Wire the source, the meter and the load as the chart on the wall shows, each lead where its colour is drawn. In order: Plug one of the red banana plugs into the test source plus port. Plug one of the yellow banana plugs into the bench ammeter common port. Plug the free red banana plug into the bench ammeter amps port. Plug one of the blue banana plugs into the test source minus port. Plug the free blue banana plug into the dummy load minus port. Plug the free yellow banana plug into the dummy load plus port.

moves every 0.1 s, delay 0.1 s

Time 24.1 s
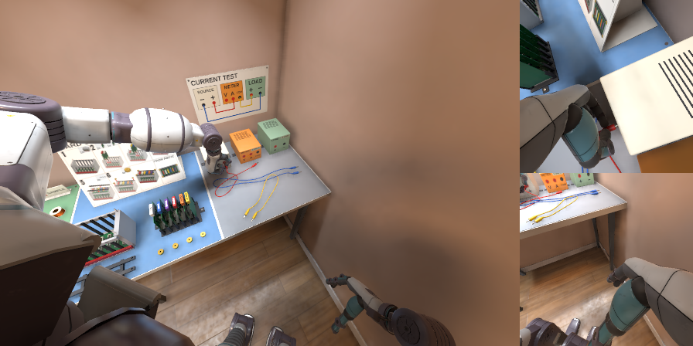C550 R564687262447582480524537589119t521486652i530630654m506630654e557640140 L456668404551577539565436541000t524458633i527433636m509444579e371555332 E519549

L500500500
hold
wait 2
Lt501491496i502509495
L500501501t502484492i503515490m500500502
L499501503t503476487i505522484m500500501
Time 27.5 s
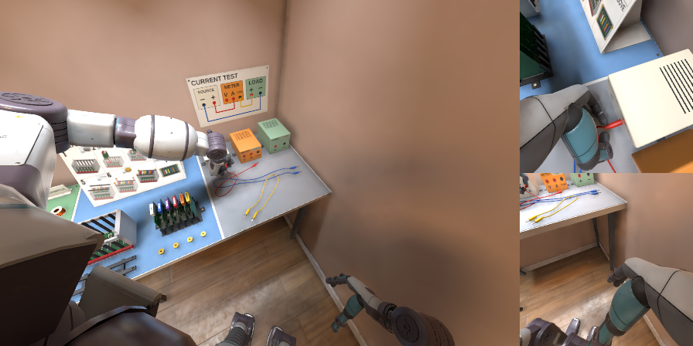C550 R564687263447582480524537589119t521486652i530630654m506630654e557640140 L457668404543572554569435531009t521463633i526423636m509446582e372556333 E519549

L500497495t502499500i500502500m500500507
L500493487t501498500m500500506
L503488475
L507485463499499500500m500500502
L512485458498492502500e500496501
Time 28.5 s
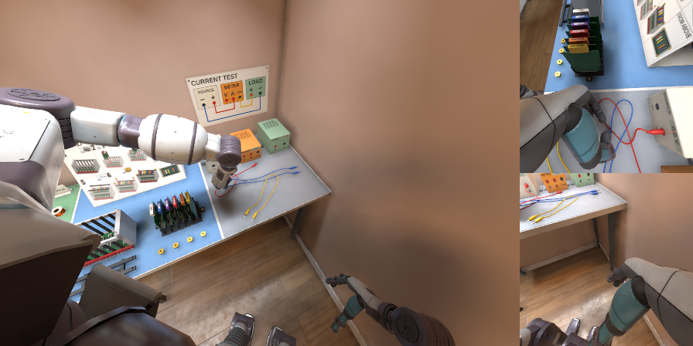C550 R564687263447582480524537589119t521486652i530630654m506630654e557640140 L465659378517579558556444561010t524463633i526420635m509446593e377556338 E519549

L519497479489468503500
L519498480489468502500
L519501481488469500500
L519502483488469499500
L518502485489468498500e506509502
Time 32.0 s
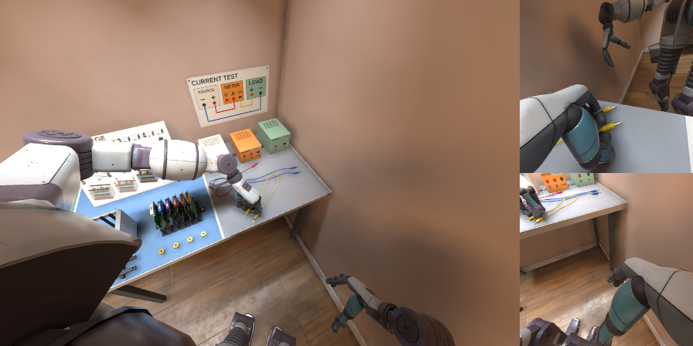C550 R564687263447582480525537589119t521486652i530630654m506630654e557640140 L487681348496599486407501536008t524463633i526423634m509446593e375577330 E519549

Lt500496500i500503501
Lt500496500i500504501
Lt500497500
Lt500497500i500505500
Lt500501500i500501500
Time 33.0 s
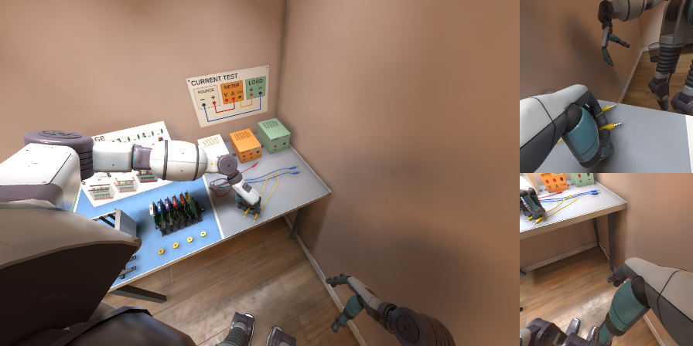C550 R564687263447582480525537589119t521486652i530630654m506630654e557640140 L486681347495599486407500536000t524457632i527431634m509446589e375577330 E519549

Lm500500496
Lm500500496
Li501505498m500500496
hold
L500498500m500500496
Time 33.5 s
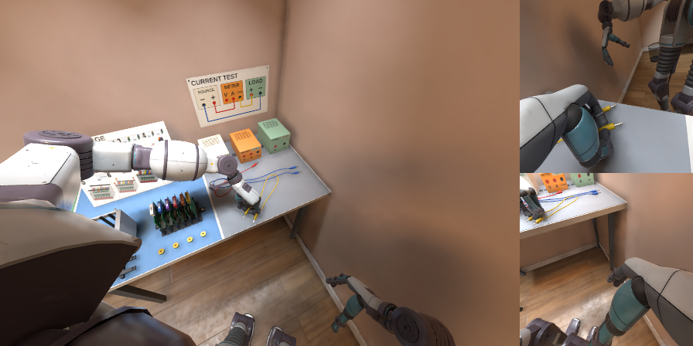C550 R564687263447582480525537589119t521486652i530630654m506630654e557640140 L486681347495599486407500536000t524457633i528431635m509446583e375577330 E519549

L500494500
L500488501
L501481502t501494498i501506498m500498498
L505475508501503501500e503488507
L510472517501509502500e514488516
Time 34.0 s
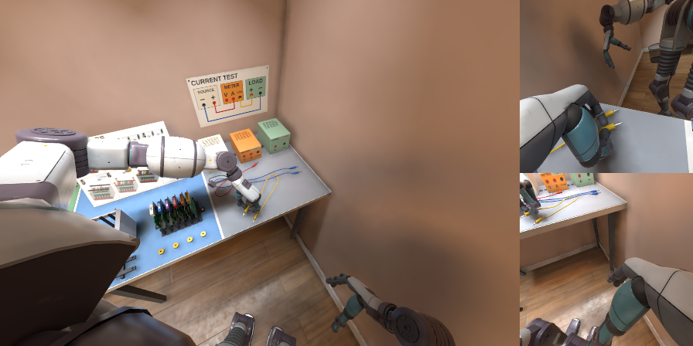C550 R564687263447582480525537590119t521486652i530630654m506630654e557640140 L487675348495599487407500536000t524456633i528431635m509445579e373575329 E519549

L514474522502517504500
L515481524504525507500
L515487523506530508500
L514490522507531507500
L514492523508531506500
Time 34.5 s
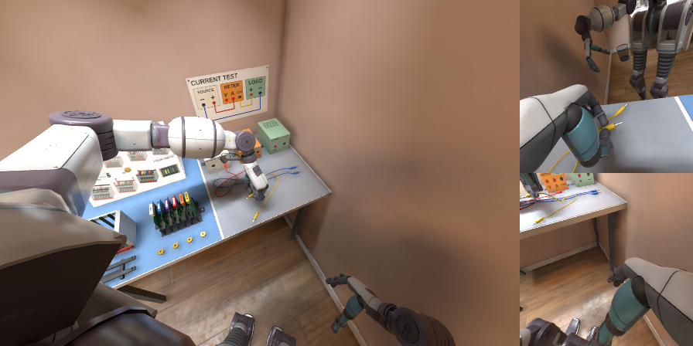C550 R564687262447582480524537589119t521486652i530630654m506630654e557640140 L493664360483598499429488570000t524456633i528431636m509444578e388570341 E519549

L514493524509531506500
L514495525510531505500e540489520
L514497526510532503500
L513499527510532502500
L512501527510531501500
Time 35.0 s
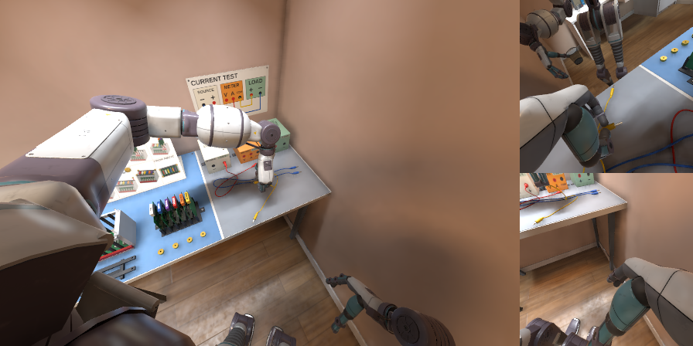C550 R564687262447582480524537589119t521486652i530630654m506630654e557640140 L499661373482595524474472592000t524456633i528431636m509444578e408566352 E519549

L511501527511531500500
L510502527511531498500
L509504526510532497500
L508506525509532496500e502494502
L507506524509531495500e497494500
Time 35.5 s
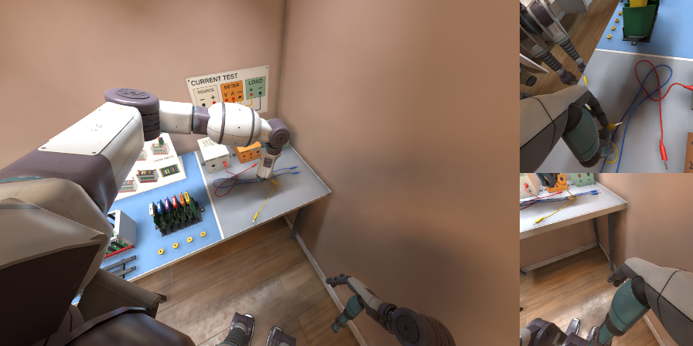C550 R564687262447582480524537589119t521486652i530630654m506630654e557640140 L507662390509588547531453583000t524456633i528431636m509444578e416563355 E519549

L505506524508531494500e491497497
L503508522507530493500e487500496
L502510519506528493500
L501511517505522494500
L500510516503515496500
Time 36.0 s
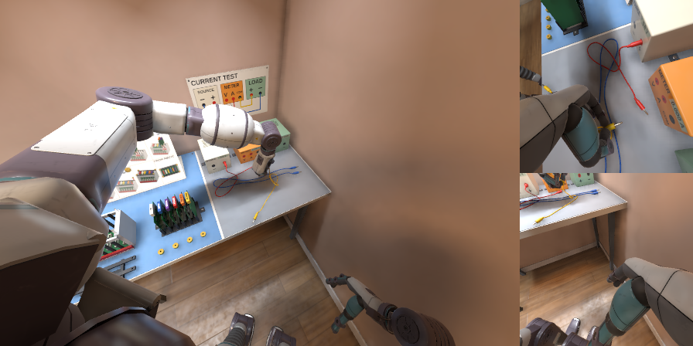C550 R564687262447582480524537589119t521486652i530630654m506630654e557640140 L510665402543579543561439550000t524456633i528431636m509444578e412562354 E519549

L500509512502508497500
L500505506t501495498i500505497
L500502501501501500500t501496498i500504497
Lt500498499i500502498m500500501
L500500499500500500500m500501502
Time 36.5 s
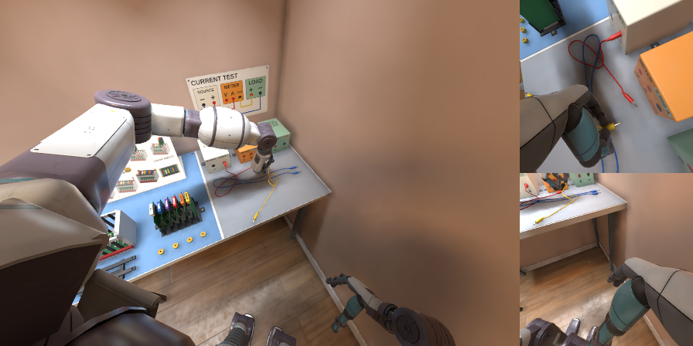C550 R564687263447582480525537589119t521486652i530630654m506630654e557640140 L511668406550577540565436541000t525457633i527431635m509444578e410564353 E519549

Lm500501503
hold
L498500504498500499500
L493498512493501497500
L489495520489501495500
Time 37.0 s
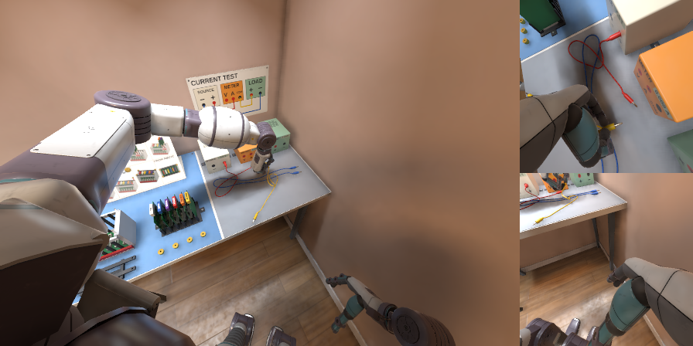C550 R564687263447582480524537589119t521486652i530630654m506630654e557640140 L510668407551577538564436543000t524457633i527431635m509445581e410564353 E519549

L486494525487501494500t501498499m500500501
L486494527488502494500t501497499i501504499
L487495525490502495500t501496499i501504498m500500499
L489497520493501497500i501505498
L493499515t501495498m500499498
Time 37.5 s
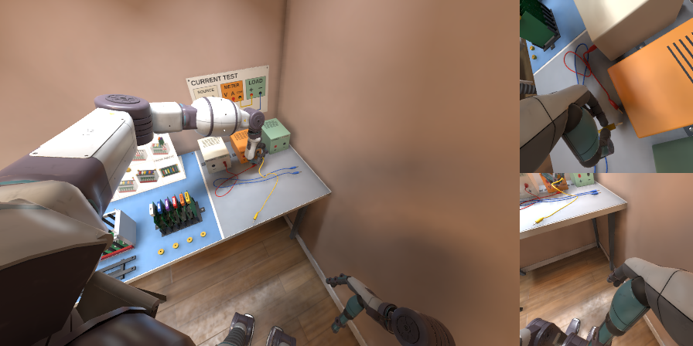C550 R564687262447582480525537589119t521486652i530630654m506630654e557640140 L503665419560578520559440554000t525457633i528431636m509445581e410566353 E519549

L495499511499500499500m500499498
L497499507t500496498i500504498
L498501505t500498499i500503498
L499502503m500501502
L500503502
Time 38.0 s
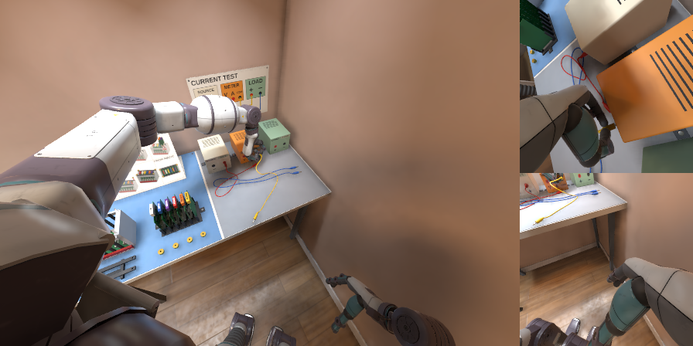C550 R564687263447582480525537589119t521486652i530630654m506630654e557640140 L501665424561577518558441556000t525457633i527431636m509444579e412567353 E519549

L501503501m500501503
L501504500503499502500
L500504500509498505500
L500505500515497507500
L500505500516496507500t501497499
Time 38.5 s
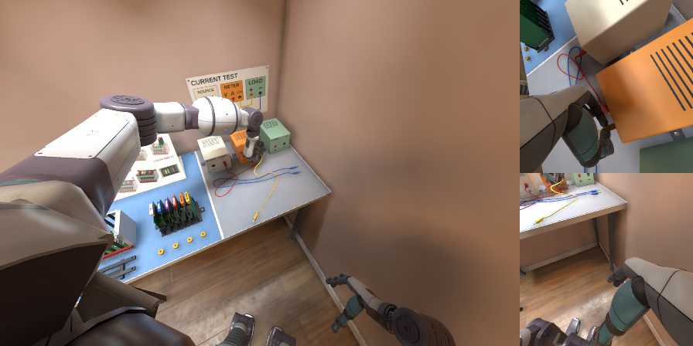C550 R564687262447582480524537589119t521486652i530630654m506630654e557640140 L501667425557578526560439551000t524457633i527431636m509445582e412566353 E519549

L501504500514497506500e500492502
Lt501496498
L500500501502499501500t501495498i501504498m500499498
Lt501496499
Lm500499497
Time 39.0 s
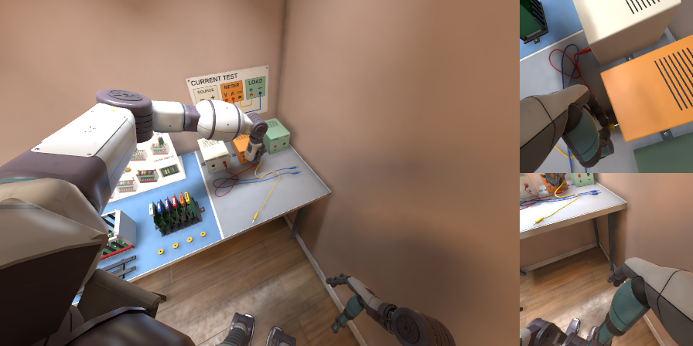C550 R564687263447582480524537589119t521486652i530630654m506630654e557640140 L501668425550576541563436543000t524457633i527431636m509445582e411563354 E519549

Lt501495498i501505497
Lt501493497i501507496
L500501501t502486493i503514492m500501502
L499501502t503478487i504521486
L498501504t504477487i503522485m500500501
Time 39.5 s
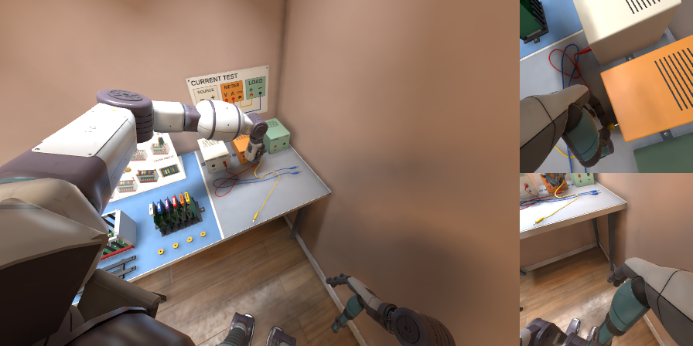C550 R564687263447582480524537589119t521486652i530630654m506630654e557640140 L501668425550576541563436543000t524456633i532432636m509445580e411563354 E519549

L498499506t505476486i500523484m500499499
L497501506m500499498
L496502506
L495501508
L495501509
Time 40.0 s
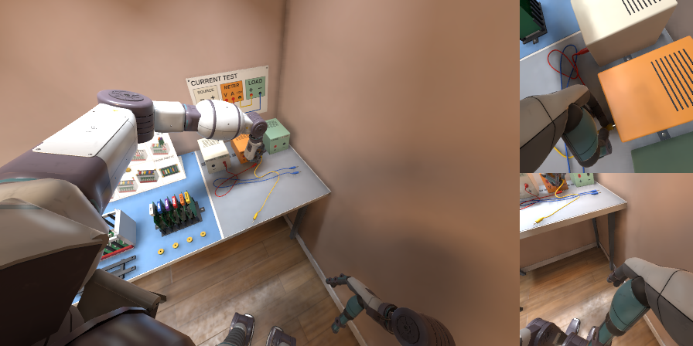C550 R564687263447582480524537590119t521486652i530630654m506630654e557640140 L500668427550576541563436543000t521455633i528431636m509444579e412564354 E519549

L496501508
L495501509
L495501511
L495501511
L495501510
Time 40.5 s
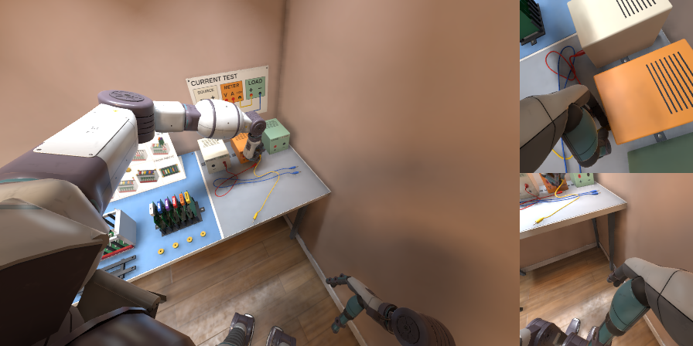C550 R564687263447582480524537590119t521486652i530630654m506630654e557640141 L499668429550576541563436543000t520455632i527431636m509444579e412564355 E519549

L496502508
hold
hold
L498502504t507480489i505520486m500500499
L500502500t506484492i504517489
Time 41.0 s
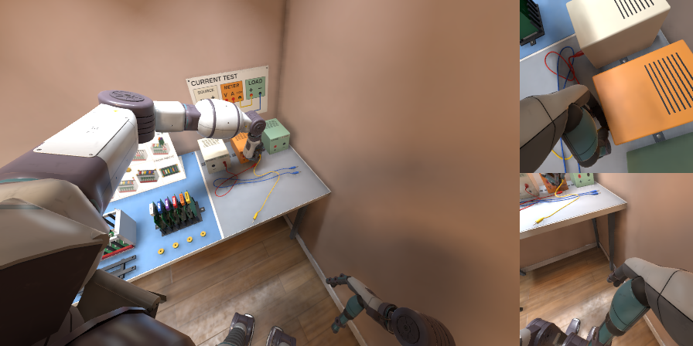C550 R564687263447582480524537590119t521486652i530630654m506630654e557640141 L499668430550576541563436543000t520455632i527431636m509444579e412564355 E519549

L501502498t505488494i503514492
L502502497500500500500t504491496i502510494
L503502494503500502500t501497499i501503499
L505501491507499504500t499500500i499500500
L507501487511498505500i499499500
